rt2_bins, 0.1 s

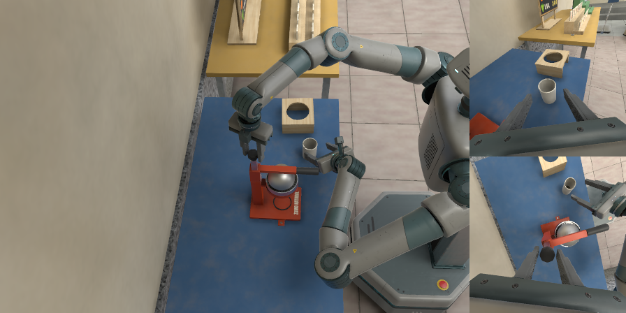R 695 64 333, 0 0 -100, -89 46 0, 45. L 471 -102 108, 36 -70 -62, -88 -47 0, 82. Base. Camera 579 901 1581, 12 -55 -83, -99 -6 -10

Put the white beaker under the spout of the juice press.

0 128 128 128 128 128 167 165 131 121 119 128 128 128 91 128 128 128
